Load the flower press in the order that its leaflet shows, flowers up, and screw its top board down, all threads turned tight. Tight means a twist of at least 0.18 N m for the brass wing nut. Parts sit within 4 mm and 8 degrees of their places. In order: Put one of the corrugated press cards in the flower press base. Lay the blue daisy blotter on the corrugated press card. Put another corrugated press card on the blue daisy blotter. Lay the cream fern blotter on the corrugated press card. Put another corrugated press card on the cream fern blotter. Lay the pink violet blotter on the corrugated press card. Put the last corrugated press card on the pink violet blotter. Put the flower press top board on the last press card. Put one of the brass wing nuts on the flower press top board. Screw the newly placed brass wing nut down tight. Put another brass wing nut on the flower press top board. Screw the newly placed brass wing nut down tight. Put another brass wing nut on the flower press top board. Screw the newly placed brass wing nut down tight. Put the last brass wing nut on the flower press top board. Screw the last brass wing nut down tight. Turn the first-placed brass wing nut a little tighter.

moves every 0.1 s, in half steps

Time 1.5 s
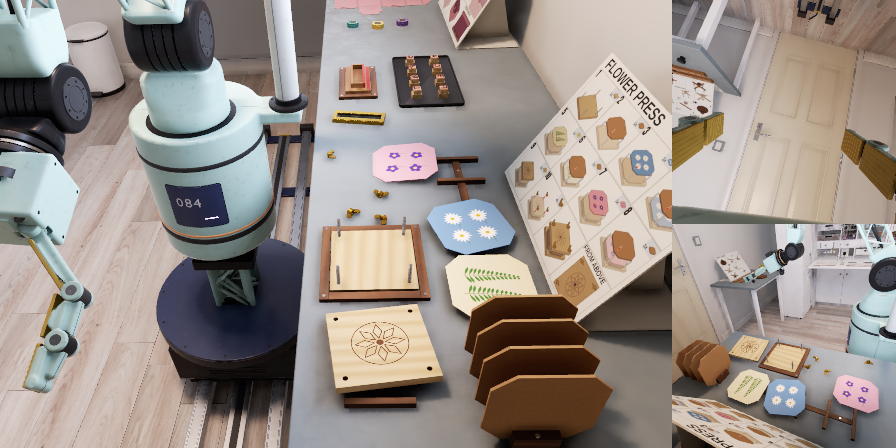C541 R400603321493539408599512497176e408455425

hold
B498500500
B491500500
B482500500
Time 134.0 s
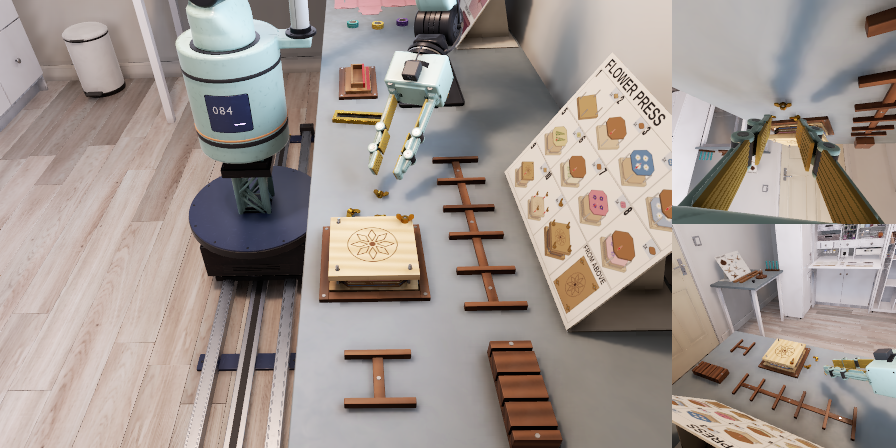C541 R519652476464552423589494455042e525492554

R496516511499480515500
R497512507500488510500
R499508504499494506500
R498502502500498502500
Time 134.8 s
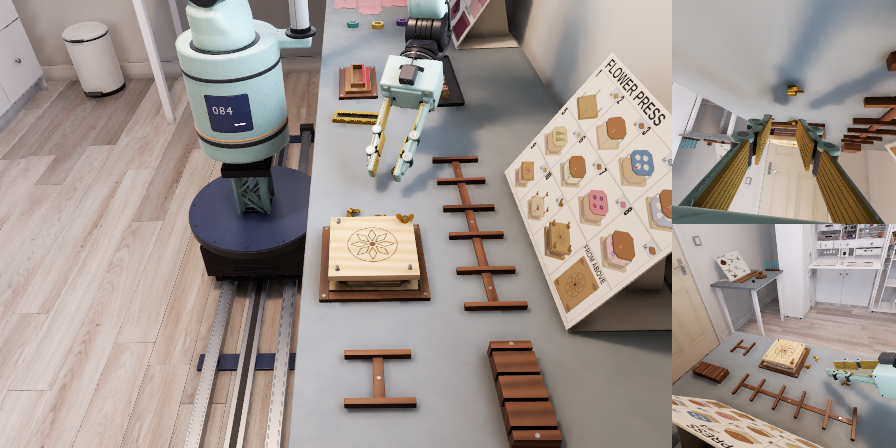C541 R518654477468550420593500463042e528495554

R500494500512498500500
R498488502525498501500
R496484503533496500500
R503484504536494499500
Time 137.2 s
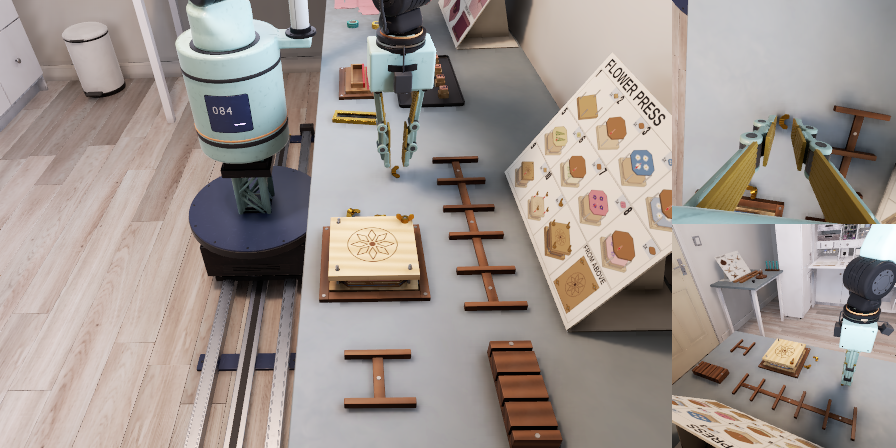C541 R524653487500600500600500502026e482469536

hold
hold
R500514500
R500526500500502500500
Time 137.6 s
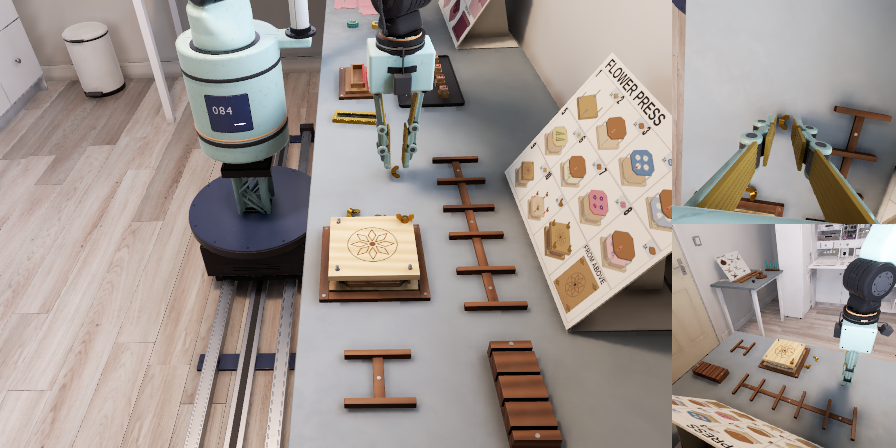C541 R524655487500600500600500502026e483470535

R500530500
R498524502
R500518500
R500512500
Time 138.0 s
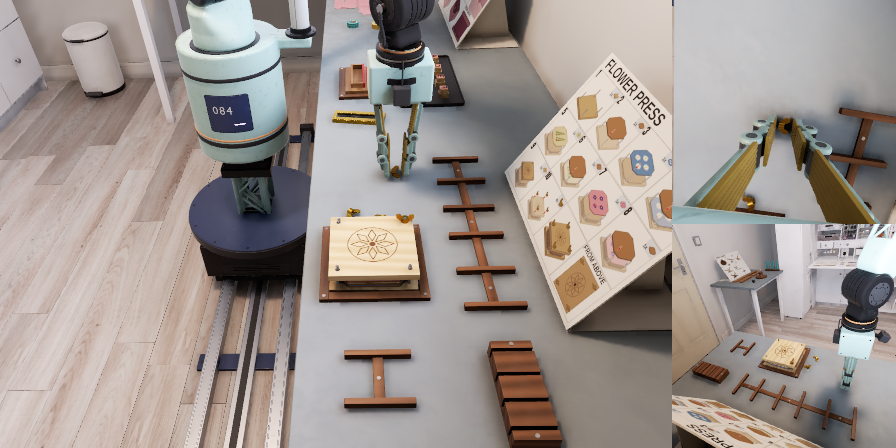C541 R524660487500600500600500501026e485473532

R500506500
hold
R500502500
R500502500500500500486
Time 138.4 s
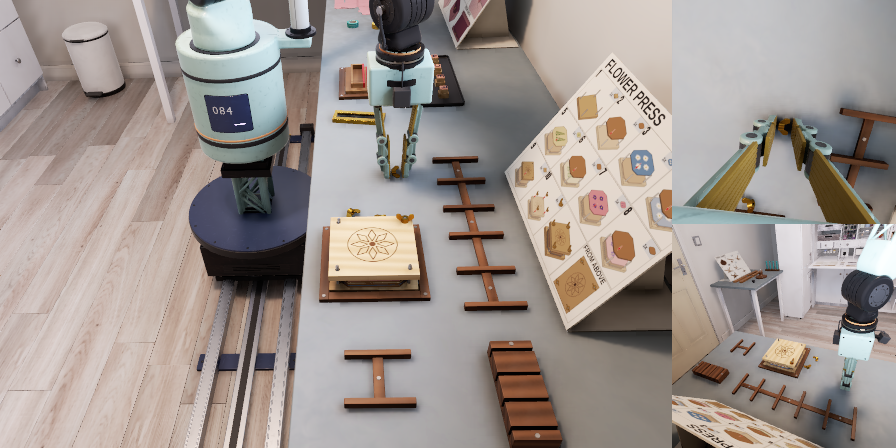C541 R524661487500600500600500501026e485474532

hold
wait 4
R500500500500500500495
hold
hold
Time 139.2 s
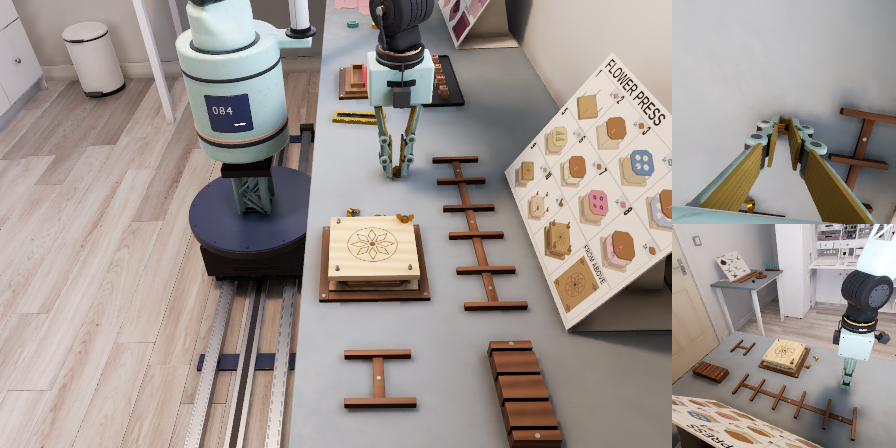C541 R524661487500600500600500501016e486474532

R500490500
R496482503
R482482512
R469488519
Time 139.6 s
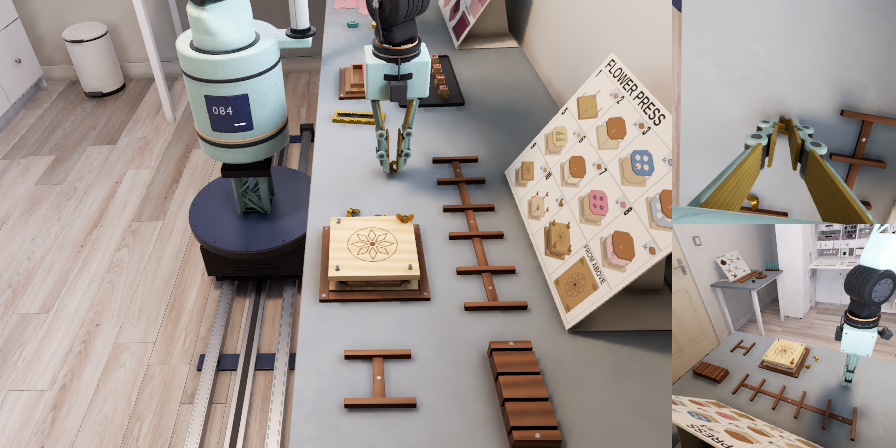C541 R522658488500600500600500501016e484471533

R462494524
R460498524
R460500524
R462498522
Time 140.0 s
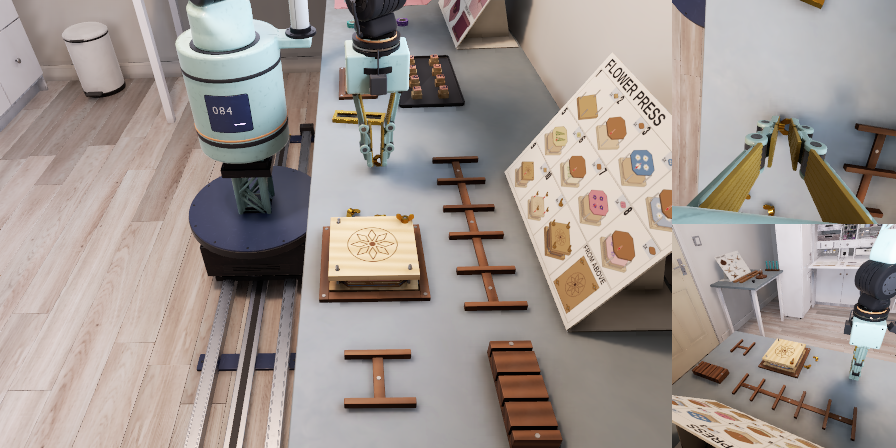C541 R513657494501600499600499501016e479468536

R462500524
R460500524
R462506524
R464512522
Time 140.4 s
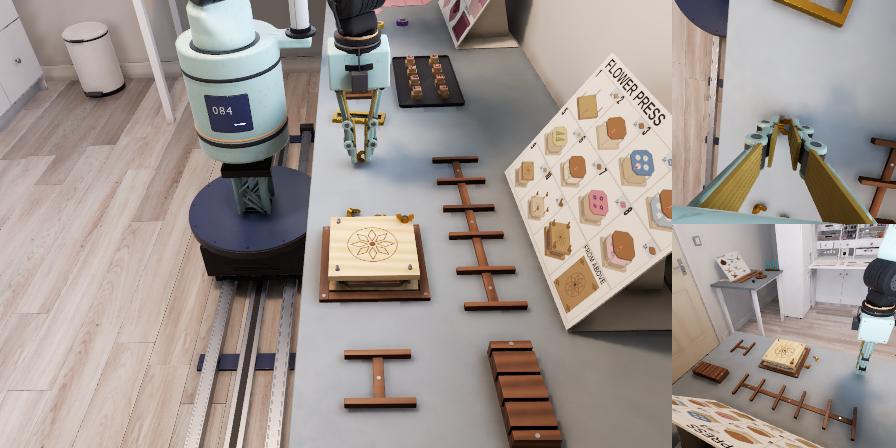C541 R505658499501600499600499501016e475465537

R478516513
R491514504
R500510500
R500504500500500502511
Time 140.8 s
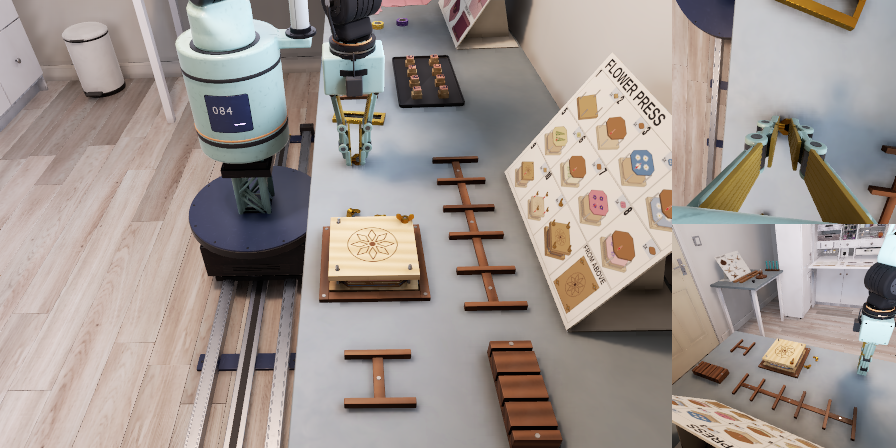C541 R502661500500600500600500501016e476466535

hold
hold
hold
hold
hold
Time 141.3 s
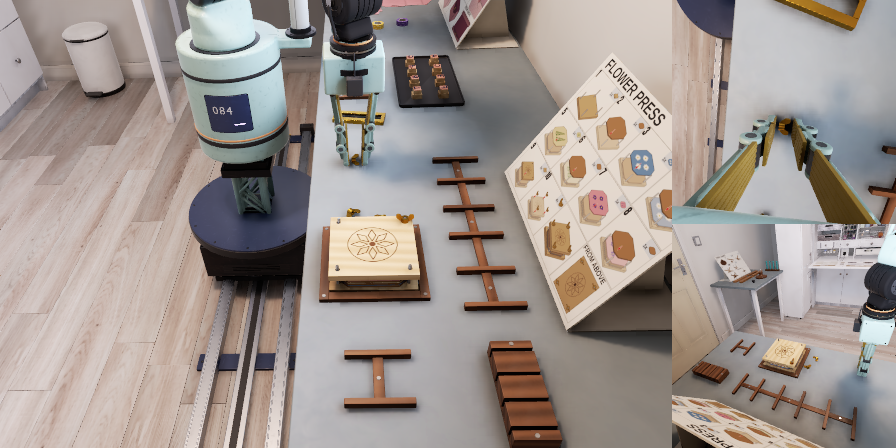C541 R502661500500600500600500501028e476466535

R502496502499510504500
R502490502498518511500
R502486502497524517500
R502486500494526520500
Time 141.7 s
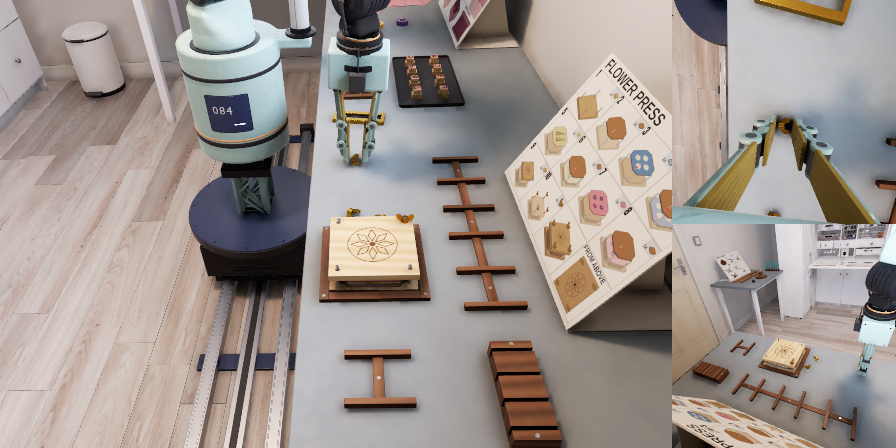C541 R503659500493600499599507490028e478466537

R504486499490526522500
R506486499488528523500
R506486499486528523500
R506488499484528524514
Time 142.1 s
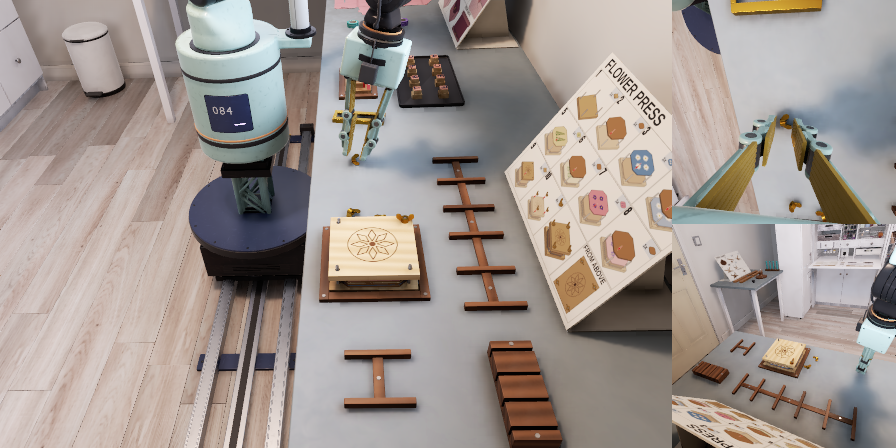C541 R504655500478597495593520468028e486467542

R508490500482526524500
R510490500483526526500
R511490502482526524500
R511492502480526524500
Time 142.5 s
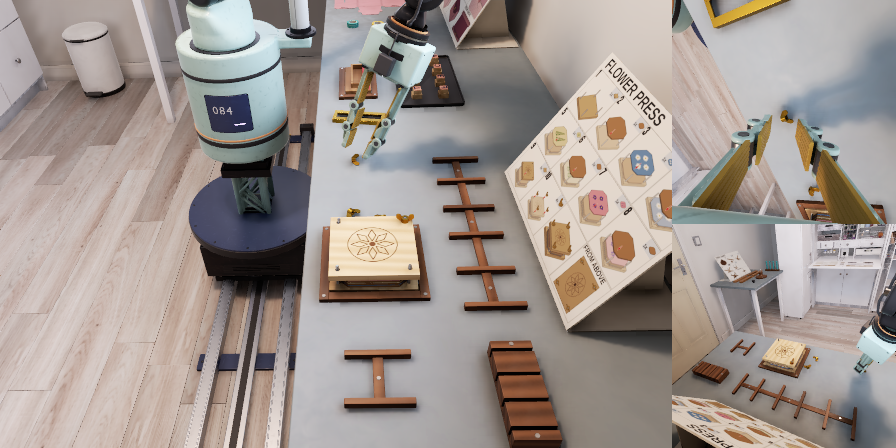C541 R506653500461591490580529447042e496472545

R511494502480524524500
R512496500480524524500
R510498500480524522500
R513498502480524522500
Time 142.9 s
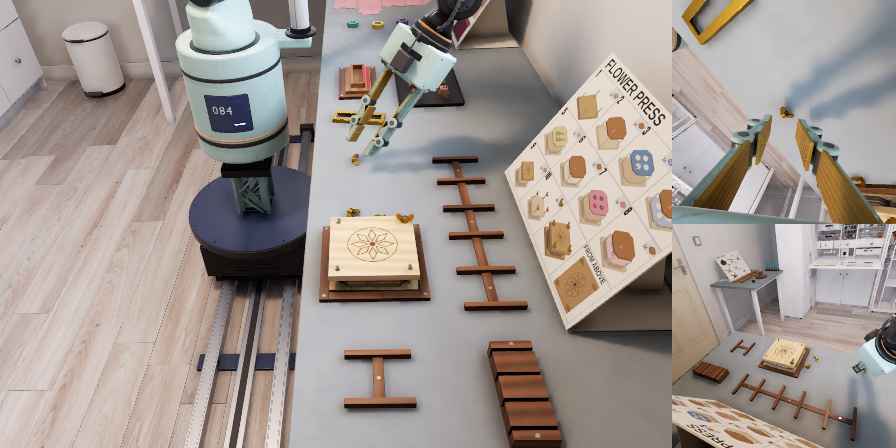C541 R508651500444582486563531429042e508480546

R513500502480524522500
R513502502478524523500
R513502502478524523500
R511504502478524523500
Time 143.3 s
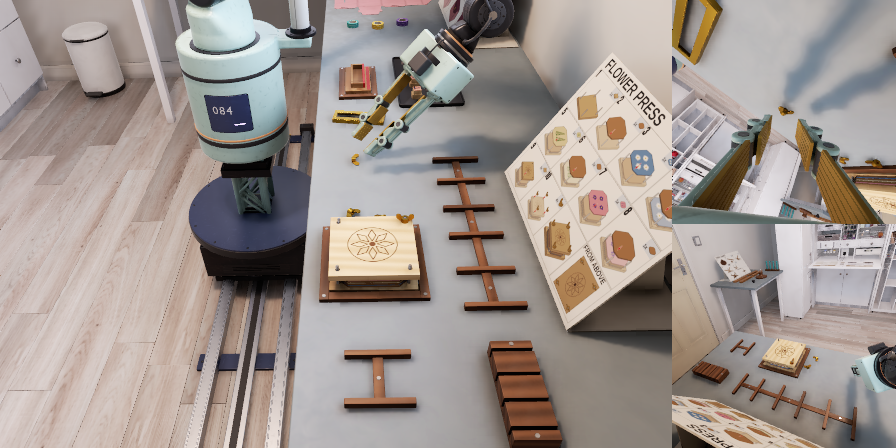C541 R510651500432572486546528416042e519491545

R511506502478524523500
R511508502480522522500
R509510502480522522500
R507512503478524523500
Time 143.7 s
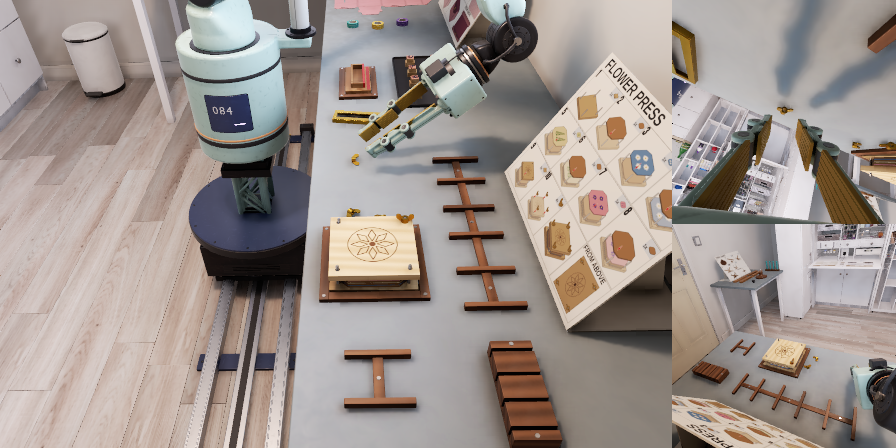C541 R513652500418557490524517405042e529504543

R505512503478524523500
R503512504480522522500
R500512502484520520500
R498512500487516517500
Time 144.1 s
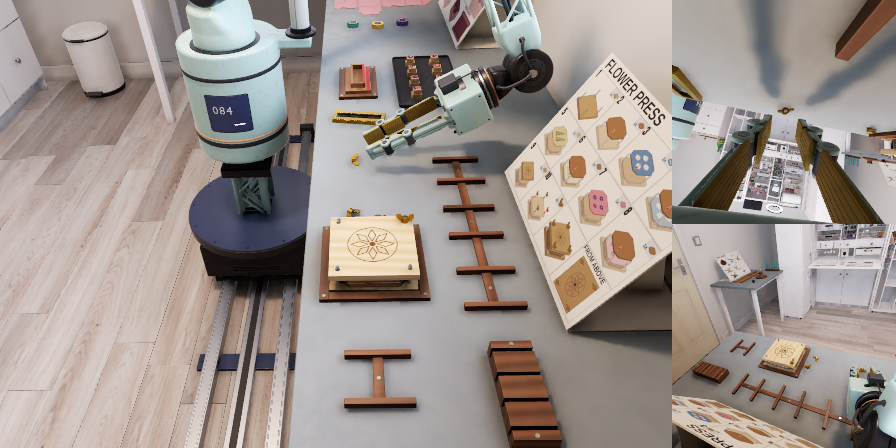C541 R514654501410543497506504400042e536519538

R496508501492510512500
R496504503495504507500
hold
hold
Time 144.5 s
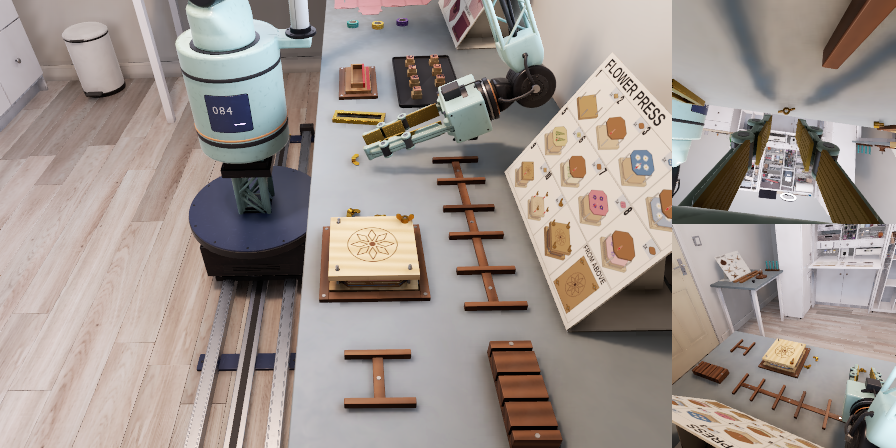C541 R514655501407538499501500400042e538524536

R500502500
hold
hold
hold
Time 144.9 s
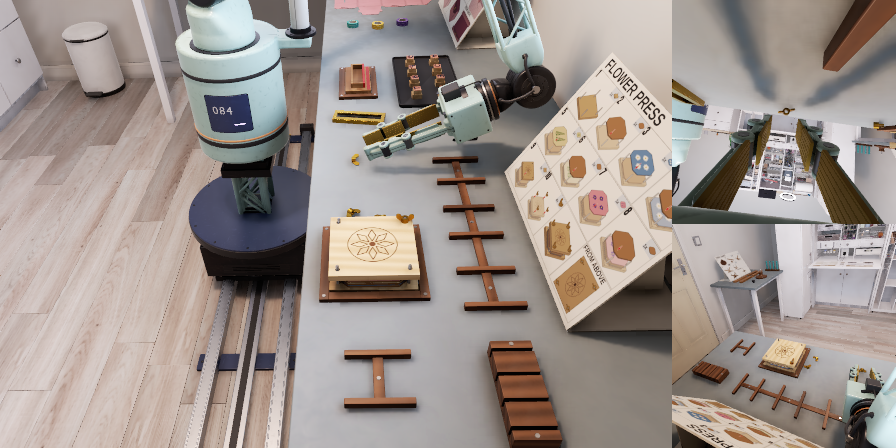C541 R514655501407538499501500400042e538524536

R486502501500500500477
R473504499
R471506500
R478508500
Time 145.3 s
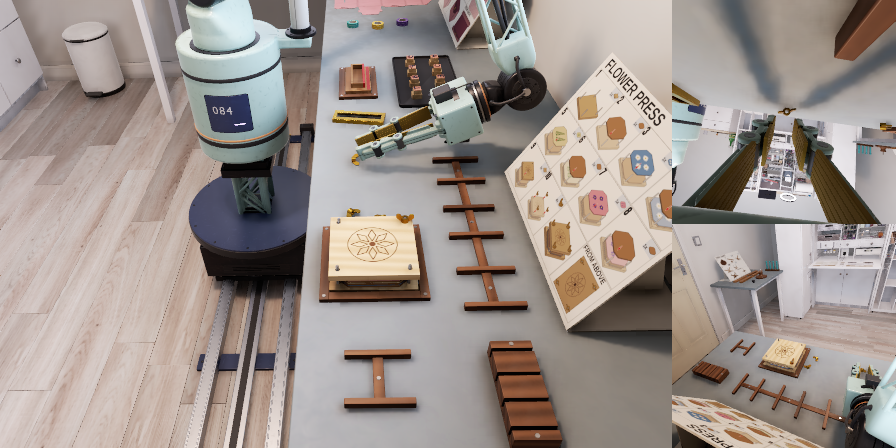C541 R509656501407538499501500400030e537523535

R488510500
R498510500
R502510500
R502508500
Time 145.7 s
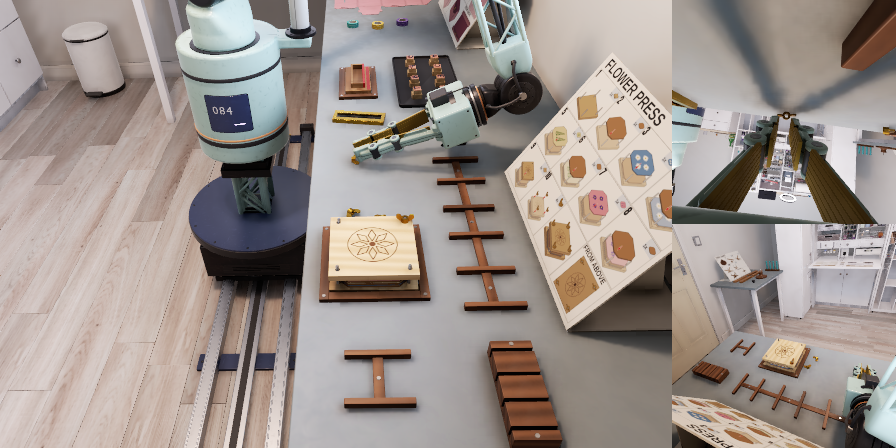C541 R508659501407538499501500400019e537524534

R502508500
R504506501
R504504499
R504502499
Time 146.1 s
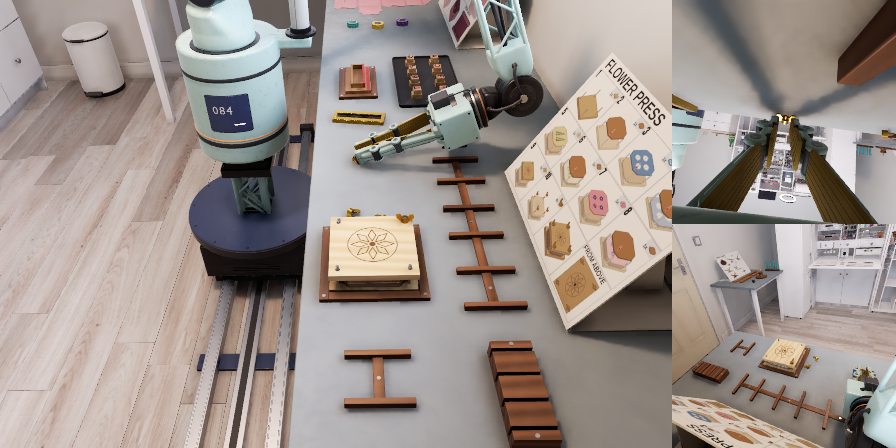C541 R509660501407538499501500400019e538525534

R504494499
R508486500500500500523
R518480500
R527482501
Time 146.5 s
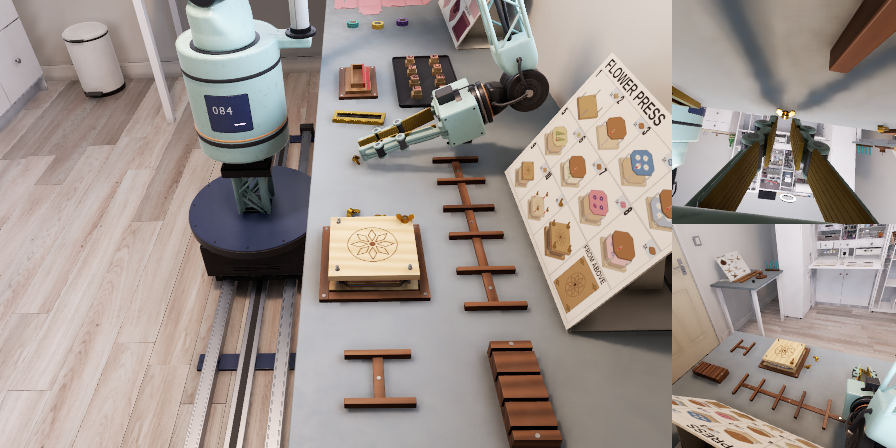C541 R512657501408538499501500400029e538524535

R521486502
R510494500
hold
R500500500
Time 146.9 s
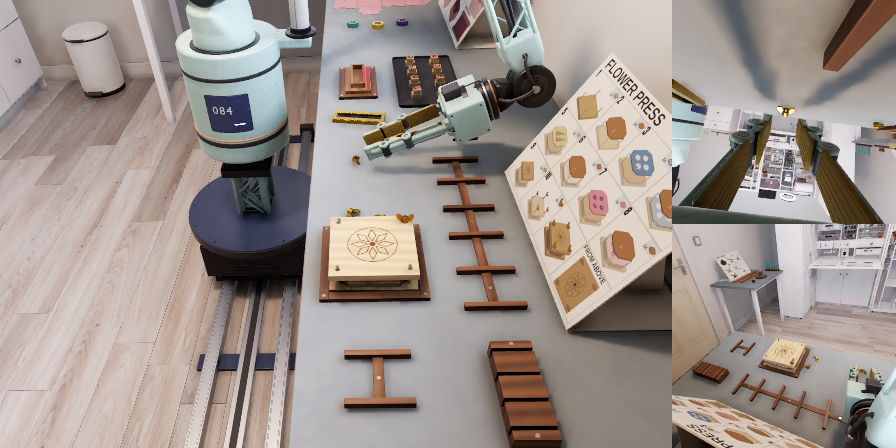C541 R514655501407538499501500400042e538524536

hold
hold
R489510498
R479518498500502500500
R475522499
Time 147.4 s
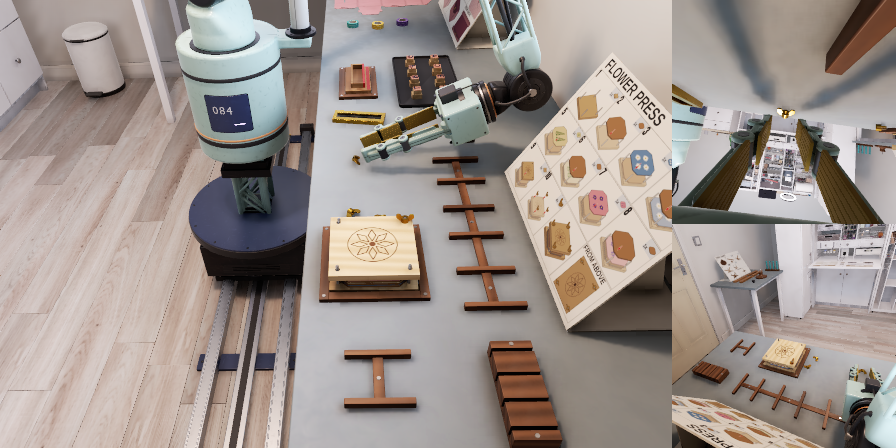C541 R512657501407537500500500400042e538525535

R479520498
R485514499
R490508500
hold
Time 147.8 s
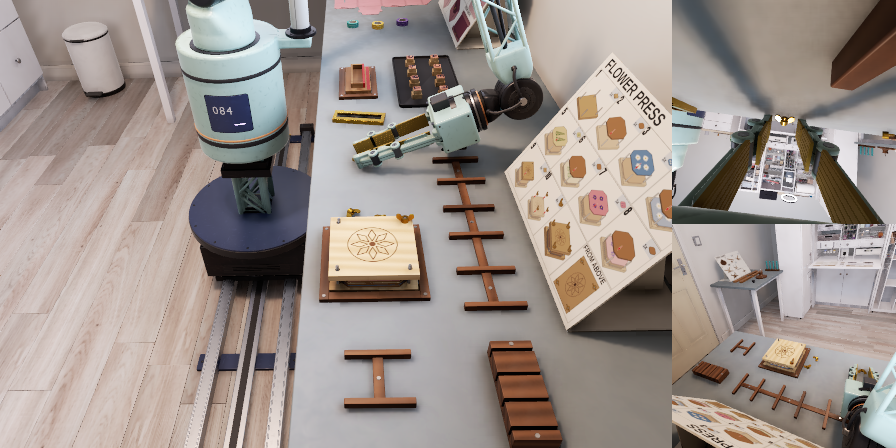C541 R508660500407537500500500400042e538526533

hold
hold
R500500500500500500483
hold
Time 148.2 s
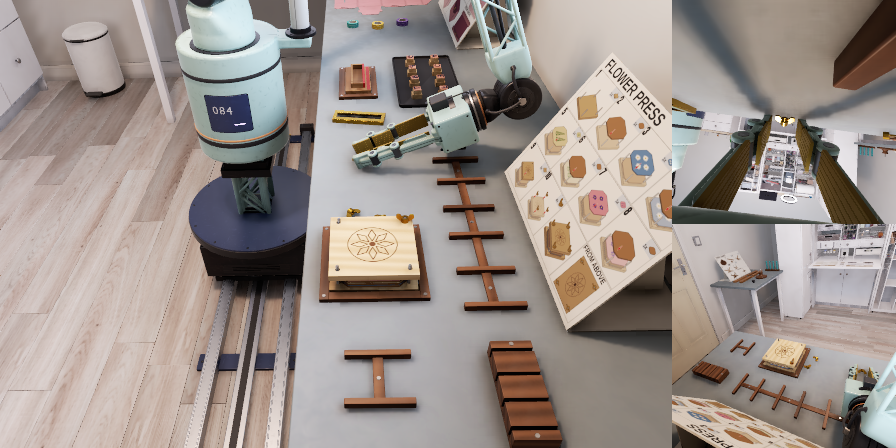C541 R508660500407538500500500400041e537526533

hold
hold
hold
R500500500500500500493
hold
R500500500500500500504
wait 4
R500472498
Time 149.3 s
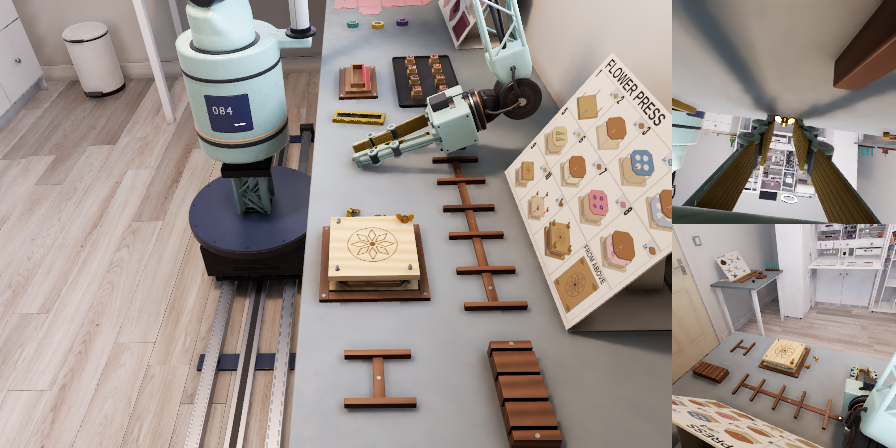C541 R508661500407538500500500400031e538526533

R499444496500500498500
R498424492502500491500
R498418488507500486500
R496418482512502477500
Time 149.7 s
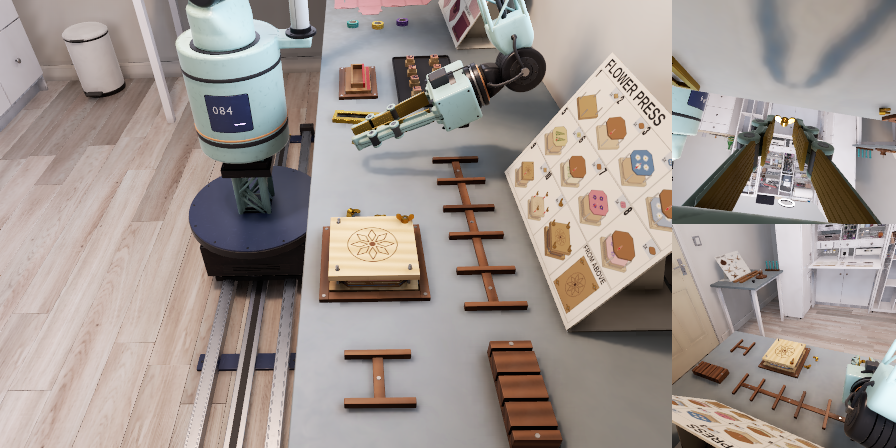C541 R508646499410543500501502400031e530511536

R495422476514502469500
R492426469516500466500
R490428463515500464500
R491432455513500465500
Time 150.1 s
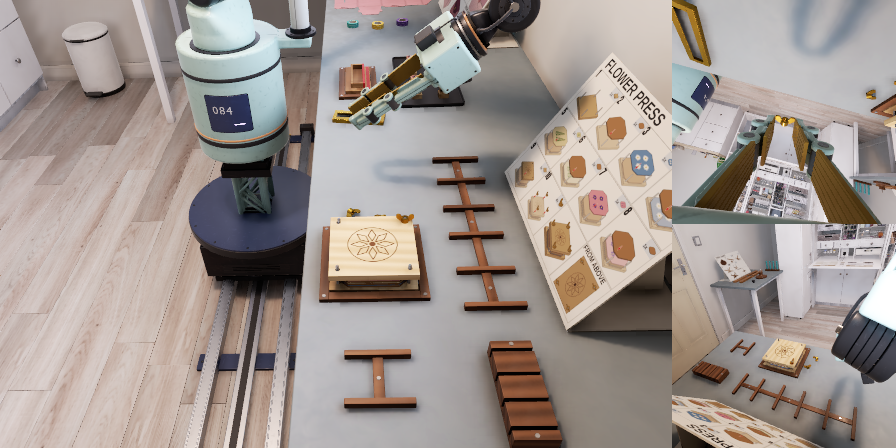C541 R506631494421561505503512401031e510488537

R490436449513500465500
R488442443511500465500
R485448436511498465500
R484454432511498463500
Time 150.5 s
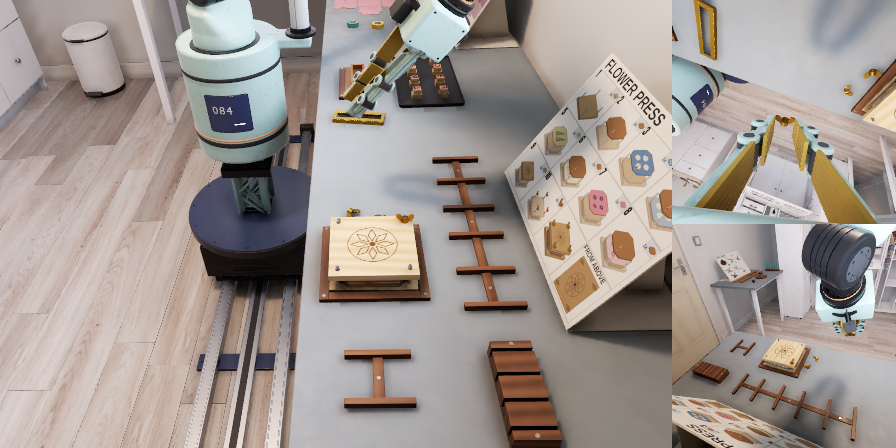C541 R504617480442581513509521403031e490473536

R483460428511498463500
R483468426511498463500
R482478422511498463500
R481484418509500463500
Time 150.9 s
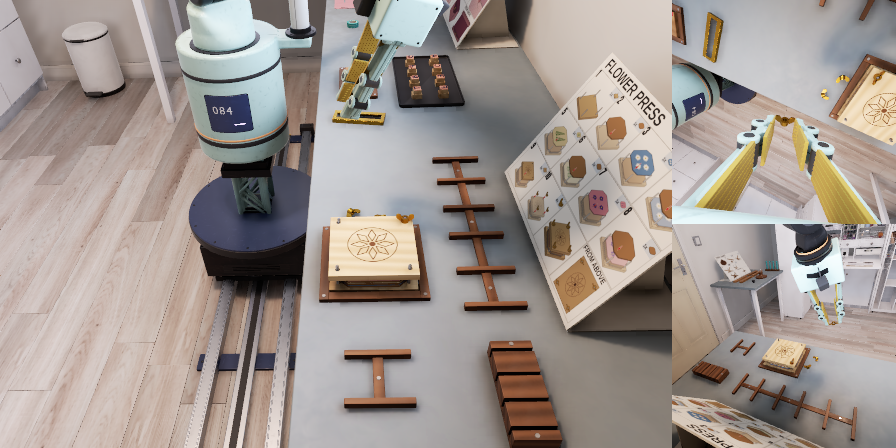C541 R500609464466592521517527405031e473469529

R483492416509500462500
R481500416507498462500
R481506416507498462500
R481512418506498460500
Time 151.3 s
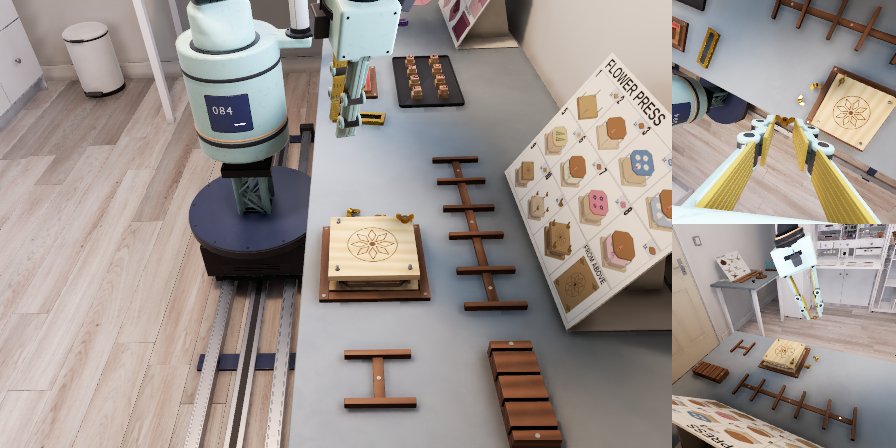C541 R496608446491596527526529408031e460472517

R481522418506498460500
R482528420504500460500
R485536424504500460500
R483542428504500460500
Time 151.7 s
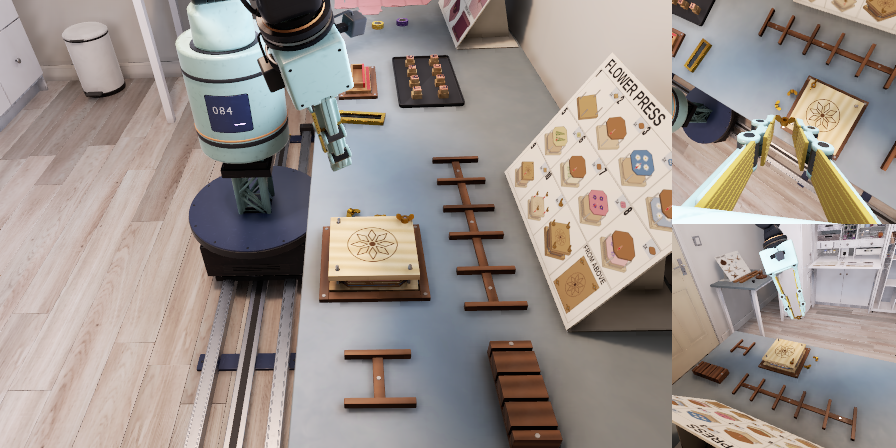C541 R493613428517593533535525410031e448482502

R486550429504500458500
R487554435504502458500
R488560441504502458500
R489566447504502458500
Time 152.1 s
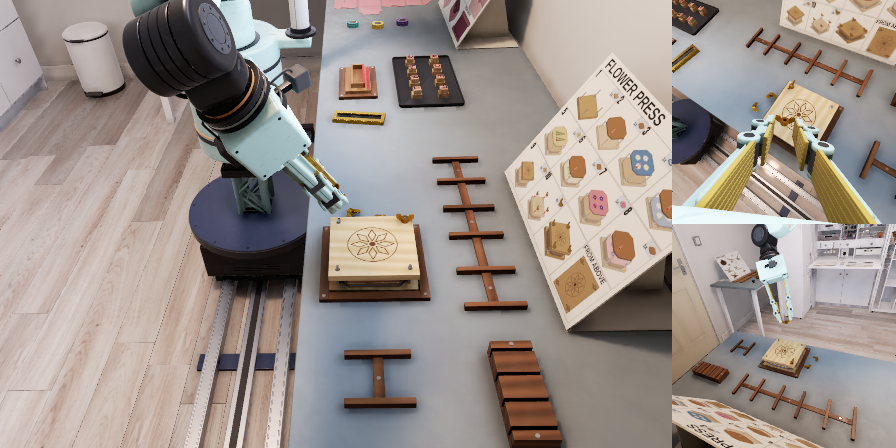C541 R490623414542583536542517411031e436498486

R490572453506500458500
R492574459504500458500
R493576467502500461500
R495566476501502465500
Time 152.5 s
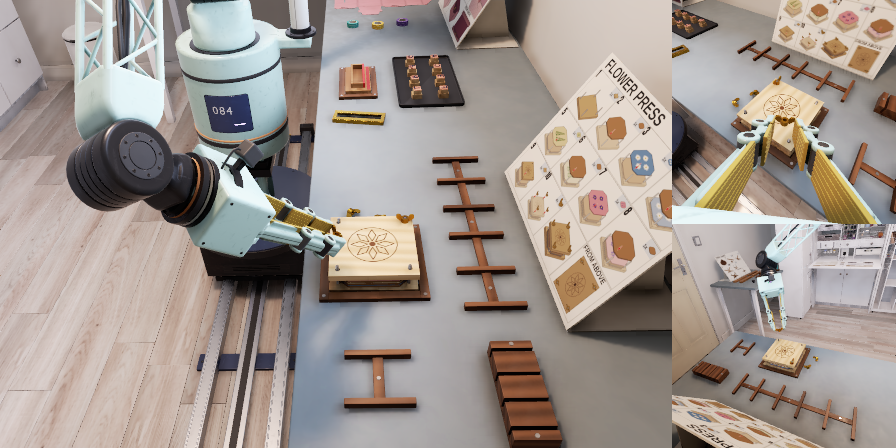C541 R487638404563567540548507413031e426520471

R499554486500502471500
R501536494500502482500
R500522498500500492500
R500510500
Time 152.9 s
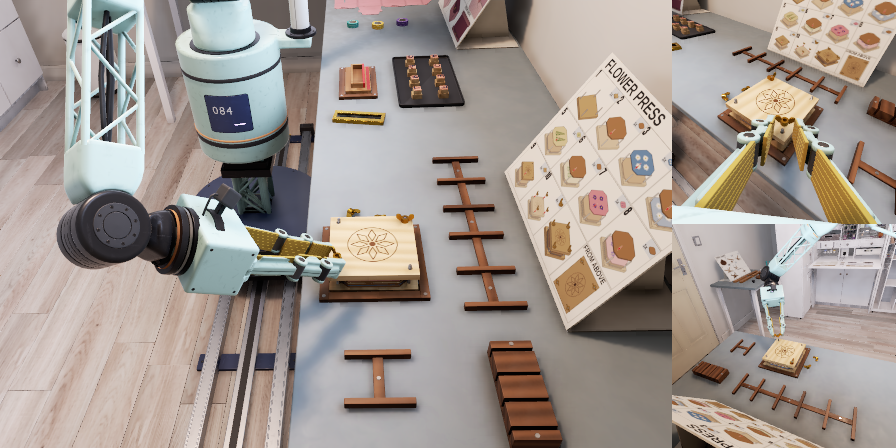C541 R487646402572556540548501412031e421531465

R502506500500500500500
hold
R500502502
hold
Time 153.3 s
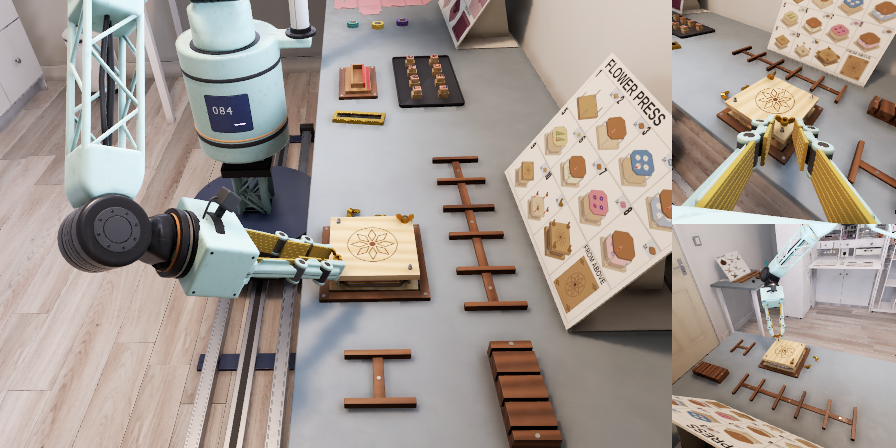C541 R487647402572556540548500412031e421532465

hold
R498508500
R496514501498500498500
R498514500
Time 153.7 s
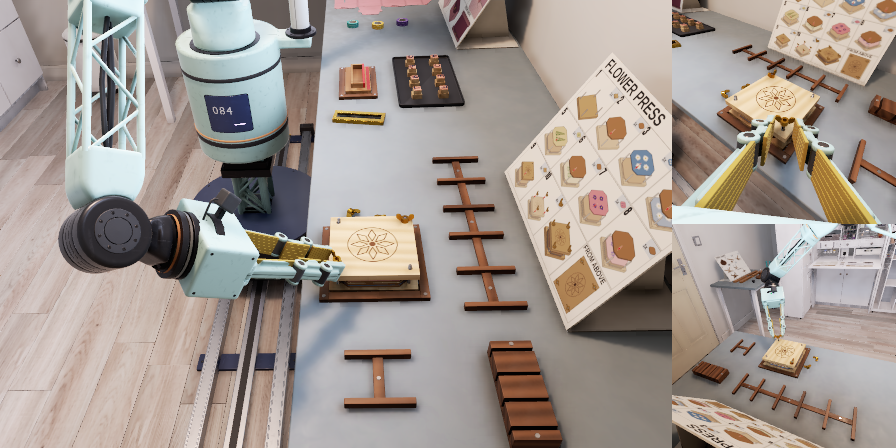C541 R487648402573556540548499413031e421532465

R500508502
R500506502
R500506500
R500506500
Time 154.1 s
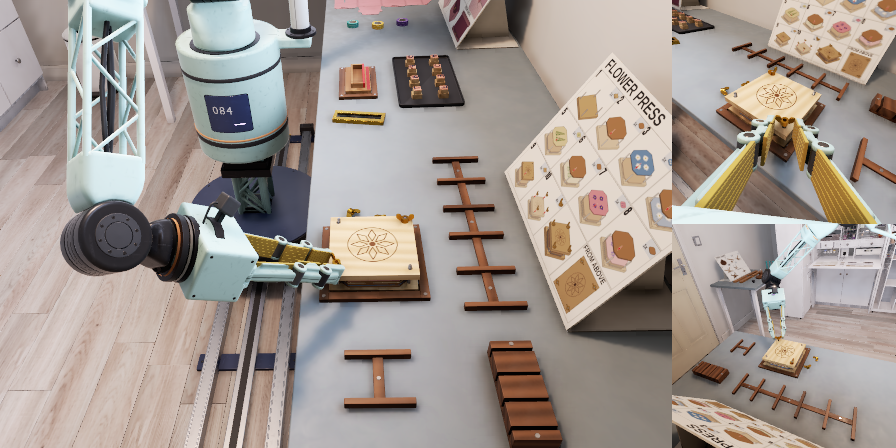C541 R487650402573556539548499412031e421533464

R500504500
R500502500
hold
hold
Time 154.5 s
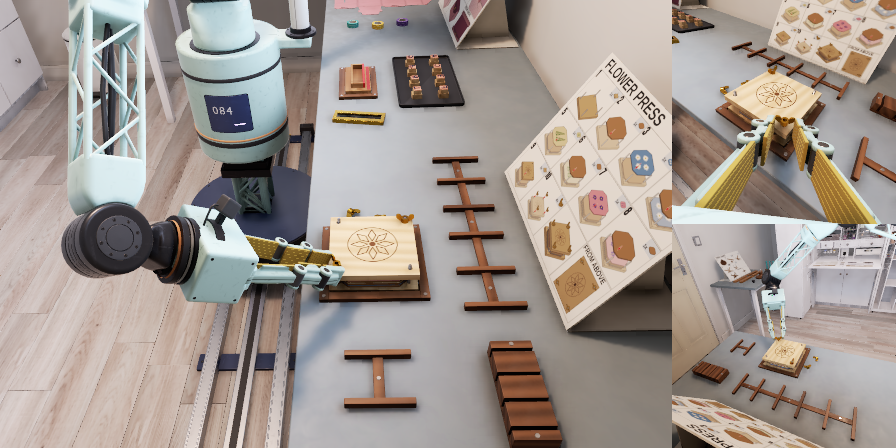C541 R487650402573556539548499412031e421533464

R500492500
R500484500
R500482500
R500486500
